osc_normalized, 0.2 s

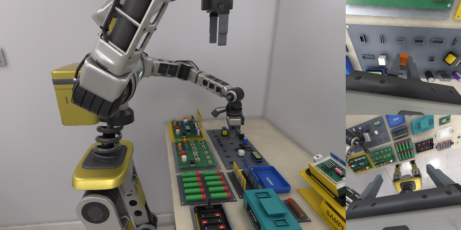R 339 -37 497, 0 0 -100, 0 -100 0, 110. L 480 210 54, 1 0 -100, 14 99 0, 17. Base. Camera 197 -693 523, 2 94 -35, 100 -3 -3

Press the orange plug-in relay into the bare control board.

[0.000, 0.000, 0.000, 0.000, 0.000, 0.000, -1.00, -0.289, 0.110, 0.025, 0.009, 0.012, -0.582, 1.00, 0.000, 0.000, 0.000]
